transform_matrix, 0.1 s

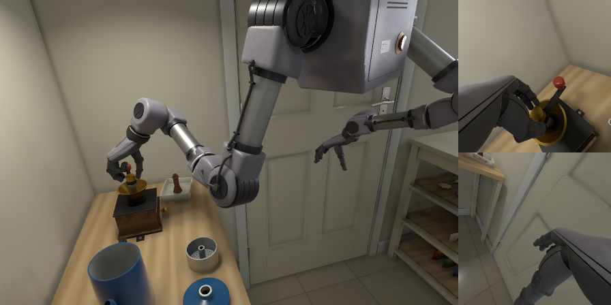R 147 -263 850, 0 0 -100, 100 0 0, 96, tips 15 -12 123, 26 105 124, 5 106 125, -16 106 122, -40 102 103. L 457 425 984, 0 -1 -100, -68 -74 0, 34, tips 15 -22 124, 23 -71 125, 5 -71 125, -11 -40 66, -27 -38 59. Base. Camera -295 679 1360, 68 -61 -41, -69 -72 -7
right matrix: 0.000 1.000 0.000 0.147 1.000 0.000 -0.003 -0.263 -0.003 0.000 -1.000 0.850; gripper: 0.096; thumb: 0.015 -0.012 0.123; index: 0.026 0.105 0.124; middle: 0.005 0.106 0.125; ring: -0.016 0.106 0.122; little: -0.040 0.102 0.103
left matrix: 0.736 -0.677 0.004 0.457 -0.677 -0.736 -0.006 0.425 0.007 0.001 -1.000 0.984; gripper: 0.034; thumb: 0.015 -0.022 0.124; index: 0.023 -0.071 0.125; middle: 0.005 -0.071 0.125; ring: -0.011 -0.040 0.066; little: -0.027 -0.038 0.059
base: 0.000 0.000 0.000

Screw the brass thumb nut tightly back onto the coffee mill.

right matrix: 0.000 1.000 0.000 0.147 1.000 0.000 0.000 -0.263 0.000 0.000 -1.000 0.850
left matrix: 0.956 -0.294 -0.002 0.456 -0.294 -0.956 0.000 0.424 -0.002 0.001 -1.000 0.984; gripper: 0.027; thumb: 0.015 -0.026 0.125; index: 0.023 -0.066 0.125; middle: 0.005 -0.066 0.125
